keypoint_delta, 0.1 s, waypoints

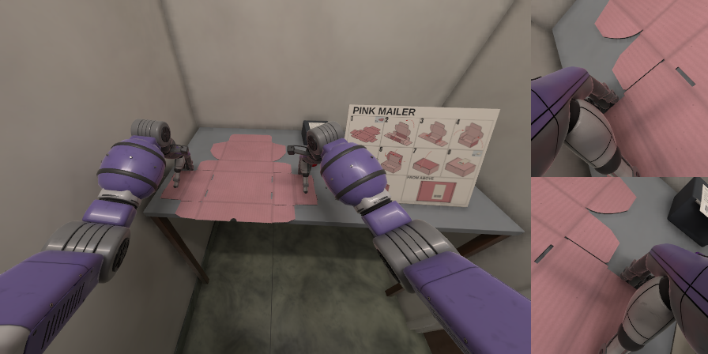R 136 449 451, -1 98 -20, 5 20 98, 96, tips 15 -12 123, 21 106 124, 4 107 125, -13 107 122. L -303 450 476, -14 97 -19, -6 -20 -98, 96, tips 15 12 123, 21 -106 124, 4 -108 125, -13 -107 122. Base. Head 4 44. Camera 475, 0 69 72, 100 0 0

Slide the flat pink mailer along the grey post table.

R498502467499498499501500499t500500500i500500500m500499500r500500500 L498503467499498498499500497i500500500m500502501 B500500500
